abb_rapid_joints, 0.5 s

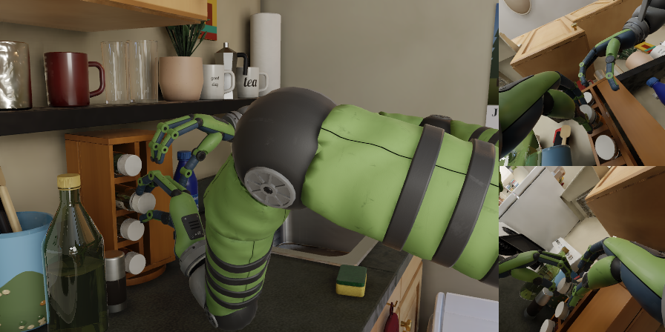R joints 29 72 75 66 -14 37 -79, 825 -24 230, 35 63 -69, 15 69 71, 65, tips 15 1 145, 23 81 144, 6 81 144. L joints 4 65 15 92 -27 -93 -27, 835 40 172, 98 -21 -1, 0 2 -100, 37, tips 15 -18 147, 23 -69 144, 6 -69 144. Torso joints 494. Camera 283 655 388, 48 -86 -17, -87 -49 0
T_ROB_R: MoveAbsJ [29.0,71.6,75.2,66.3,-14.1,36.6,-78.9], vmax, fine, tool0;
T_ROB_R: g_MoveTo 65.2;
T_ROB_R: Set_thumb [15.5,1.1,145.1];
T_ROB_R: Set_index [23.1,81.4,143.6];
T_ROB_R: Set_middle [6.1,81.4,143.7];
T_ROB_L: MoveAbsJ [3.8,65.1,15.3,92.4,-26.8,-93.2,-26.9], vmax, fine, tool0;
T_ROB_L: g_MoveTo 36.5;
T_ROB_L: Set_thumb [14.9,-17.6,147.0];
T_ROB_L: Set_index [22.8,-69.3,144.0];
T_ROB_L: Set_middle [5.7,-68.9,143.8];
Set_torso [493.6];

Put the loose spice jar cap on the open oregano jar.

T_ROB_R: g_MoveTo 65.5;
T_ROB_R: Set_thumb [15.2,0.4,145.2];
T_ROB_R: Set_index [23.1,81.5,143.5];
T_ROB_R: Set_middle [6.0,81.2,143.7];
T_ROB_L: MoveAbsJ [4.4,63.5,15.2,96.9,-27.1,-96.0,-27.9], vmax, fine, tool0;
T_ROB_L: g_MoveTo 22.0;
T_ROB_L: Set_thumb [16.7,-36.1,147.6];
T_ROB_L: Set_index [21.2,-54.8,139.9];
T_ROB_L: Set_middle [5.9,-61.4,141.8];
